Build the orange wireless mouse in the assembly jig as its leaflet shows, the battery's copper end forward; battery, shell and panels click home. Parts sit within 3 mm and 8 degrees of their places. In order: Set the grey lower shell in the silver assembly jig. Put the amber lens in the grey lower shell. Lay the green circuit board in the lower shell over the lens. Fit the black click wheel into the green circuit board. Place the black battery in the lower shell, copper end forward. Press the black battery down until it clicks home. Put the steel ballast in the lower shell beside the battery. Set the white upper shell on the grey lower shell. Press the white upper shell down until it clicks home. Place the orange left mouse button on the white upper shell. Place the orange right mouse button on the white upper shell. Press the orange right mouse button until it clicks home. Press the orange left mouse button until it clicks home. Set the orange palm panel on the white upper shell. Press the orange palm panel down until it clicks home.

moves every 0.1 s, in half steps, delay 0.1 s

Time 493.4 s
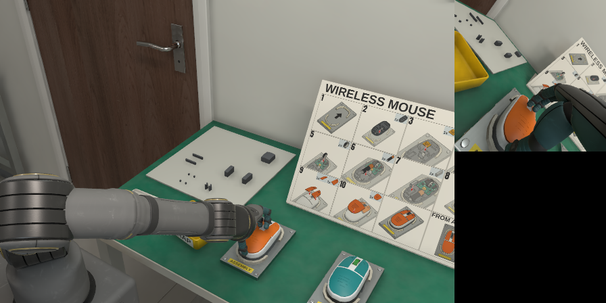C534 R511675439514597517551478583063t513501604i518577606m503577605e440594367

R501462503
R501468503
R501478503
hold
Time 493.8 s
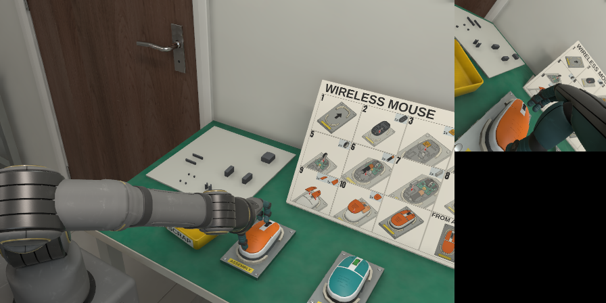C534 R511670439514597517551478583063t513501604i518577606m503577605e438592368

hold
hold
hold
hold
Rt514508501i500507498m500503500
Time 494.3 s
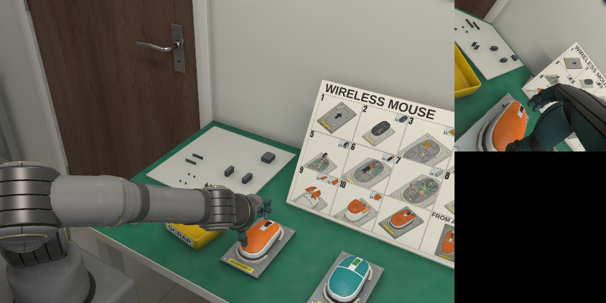C534 R511669439514597517551478583063t513501604i518577606m503577605e437591368

Rt536527496i502519495m500512500
Rt547549482i504535484m500533494
Rt534564467i504536478m500541487
Rt500566460i503524482m500535484
